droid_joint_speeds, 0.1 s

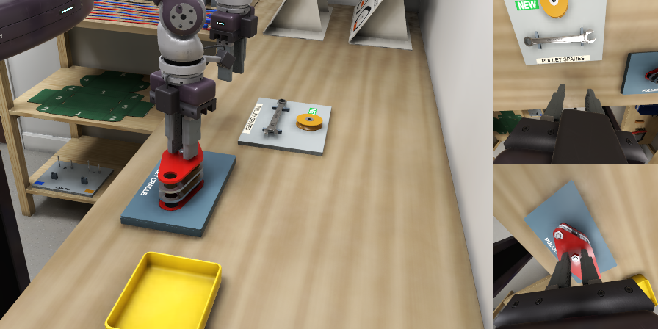R joints -27 40 28 92 0 21 133, 403 -14 88, -2 -1 -100, 96 -27 -1, 22. L joints 10 28 30 106 0 16 -18, 390 251 124, -1 0 -100, -14 -99 0, 40. Torso joints 862. Base. Camera 725 -704 517, -25 82 -52, 95 32 4

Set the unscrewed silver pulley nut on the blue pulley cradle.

[-0.01, 0.02, 0.00, -0.02, -0.02, 0.01, -0.27, 1.00, 0.00, 0.00, 0.00, 0.00, 0.00, 0.00, 0.00, 0.57, 0.000, 0.000, 0.000, 0.00]
